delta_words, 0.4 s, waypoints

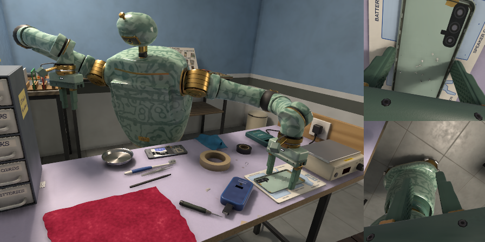R -412 249 799, -1 100 0, -96 -1 29, 32. L 340 401 609, -1 100 -1, -44 0 90, 78. Base. Camera 419, 2 34 94, 100 -5 0

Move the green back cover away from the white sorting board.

R left 1 tipaway 0 L left 1 up 16 tipaway 0 close 3 B500500500
